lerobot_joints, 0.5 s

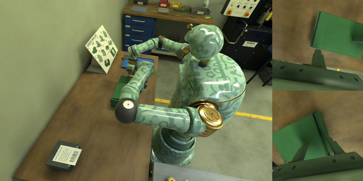R joints 79 55 -72 114 117 -99 99, 459 -205 901, 1 26 -97, -21 -94 -26, 70. L joints 106 13 -91 117 119 -109 138, 395 -7 963, 20 -1 -98, -3 -100 0, 0. Torso joints 268. Base. Camera 345 559 1609, 6 -67 -74, -98 -16 7
{"right_j1.pos": 79.3, "right_j2.pos": 55.5, "right_j3.pos": -72.1, "right_j4.pos": 114.3, "right_j5.pos": 117.5, "right_j6.pos": -98.7, "right_j7.pos": 98.6, "right_grip.pos": 64, "left_j1.pos": 106.4, "left_j2.pos": 12.6, "left_j3.pos": -91.3, "left_j4.pos": 117.0, "left_j5.pos": 118.6, "left_j6.pos": -109.0, "left_j7.pos": 137.8, "left_grip.pos": 0, "t1.pos": 268.1, "forward.pos": 0.0, "left.pos": 0.0, "turn_left.pos": 0.0}

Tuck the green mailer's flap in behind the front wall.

{"right_j1.pos": 75.7, "right_j2.pos": 55.9, "right_j3.pos": -72.7, "right_j4.pos": 115.3, "right_j5.pos": 113.3, "right_j6.pos": -95.9, "right_j7.pos": 97.3, "right_grip.pos": 64, "left_j1.pos": 100.1, "left_j2.pos": 38.3, "left_j3.pos": -86.0, "left_j4.pos": 127.7, "left_j5.pos": 107.0, "left_j6.pos": -112.4, "left_j7.pos": 106.9, "left_grip.pos": 25, "t1.pos": 269.8, "forward.pos": 0.0, "left.pos": 0.0, "turn_left.pos": 0.0}
